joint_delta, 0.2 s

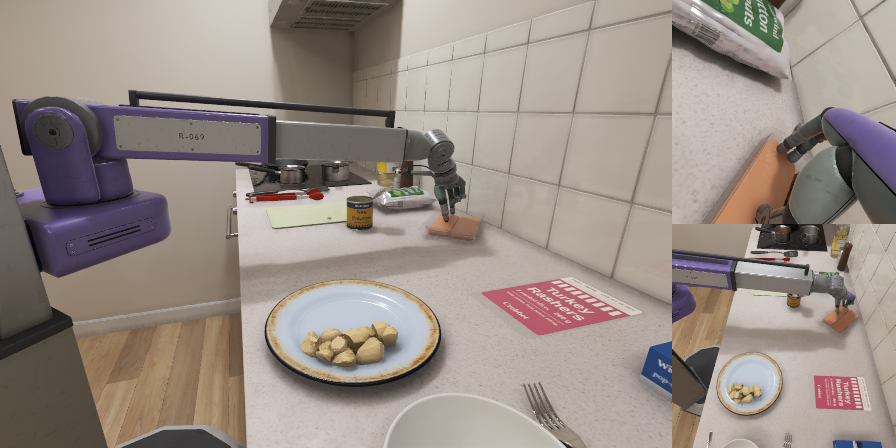R joints 45 85 274 26 -54 -64, 694 -553 31, 2 -22 -98, 100 9 0, 55, tips 15 13 122, 24 83 123, 6 83 123, -9 31 79, -18 32 70. Torso joints 702. Camera -294 -743 324, 82 47 -32, 49 -87 -1

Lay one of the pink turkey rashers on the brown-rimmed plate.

R500495501502505497499t500500500i500500500m500500500r500500499l501500500
